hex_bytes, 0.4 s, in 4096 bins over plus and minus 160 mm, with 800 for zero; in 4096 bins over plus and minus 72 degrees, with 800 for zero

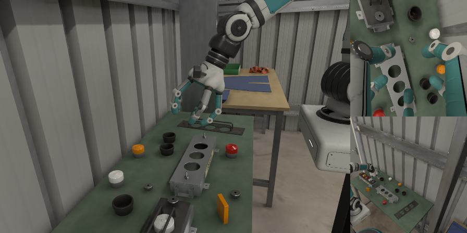R 30 233 633, -47 88 -7, -14 0 99, 74, tips 0 -45 146, 43 -14 147, 26 36 146, -27 36 146, -43 -14 147. Base. Camera 490, -2 35 94, 100 4 0

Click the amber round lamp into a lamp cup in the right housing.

8859F695A7C080281D87A800800800800800800800800800800800800800800800800800800
